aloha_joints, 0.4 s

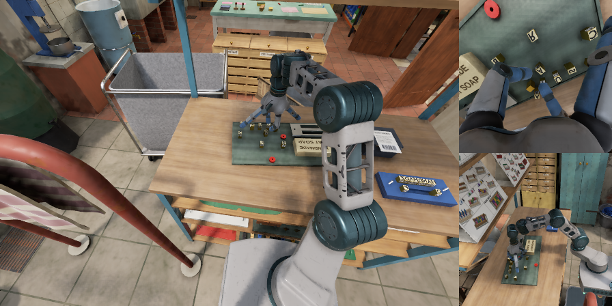R joints 30 -52 33 75 1 72 2, 628 90 86, 0 0 -100, 94 34 0, 24, tips 0 -21 157, 125 0 138, 0 22 157, -124 0 138. Torso joints 547. Base. Camera 14 175 651, 60 9 -79, 15 -99 0
[0.522, -0.914, 0.573, 1.304, 0.014, 1.261, 0.031, 0.15, 0.000, -0.021, 0.157, 0.125, 0.000, 0.138, 0.000, 0.022, 0.157, -0.124, 0.000, 0.138, 0.547, 0.000, 0.000, 0.000]

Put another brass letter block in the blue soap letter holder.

[0.518, -0.922, 0.601, 1.321, 0.019, 1.208, 0.030, 0.15, 0.000, -0.021, 0.157, 0.125, 0.000, 0.138, 0.000, 0.022, 0.157, -0.125, 0.000, 0.137, 0.547, 0.000, 0.000, 0.000]
